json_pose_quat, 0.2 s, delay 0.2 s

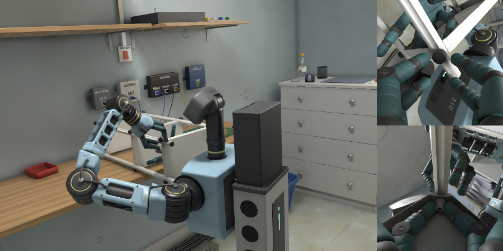R 314 -47 957, -20 67 72, 20 75 -64, 112, tips 18 -92 115, 19 92 115, -19 11 131, -19 -13 132. L 291 5 988, -24 -63 -74, -65 -46 61, 25, tips 19 21 131, 19 -21 131, -19 -21 131, -19 21 131. Base. Camera -532 1007 1346, 55 -80 -23, -83 -55 -8
{"right": {"position": [0.314, -0.047, 0.957], "rotation": [0.925, -0.352, -0.129, -0.059], "gripper": 0.112, "thumb": [0.018, -0.092, 0.115], "index": [0.019, 0.092, 0.115], "middle": [-0.019, 0.011, 0.131], "ring": [-0.019, -0.013, 0.132]}, "left": {"position": [0.291, 0.005, 0.988], "rotation": [0.363, 0.853, -0.374, 0.017], "gripper": 0.025, "thumb": [0.019, 0.021, 0.131], "index": [0.019, -0.021, 0.131], "middle": [-0.019, -0.021, 0.131], "ring": [-0.019, 0.021, 0.131]}, "base": [0.000, 0.000, 0.000]}

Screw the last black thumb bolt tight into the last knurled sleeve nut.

{"right": {"middle": [-0.019, 0.000, 0.127], "ring": [-0.019, -0.002, 0.128]}, "left": {"position": [0.288, -0.008, 1.002], "rotation": [0.359, 0.905, 0.121, -0.191], "index": [0.019, -0.020, 0.131], "middle": [-0.019, -0.020, 0.130]}}
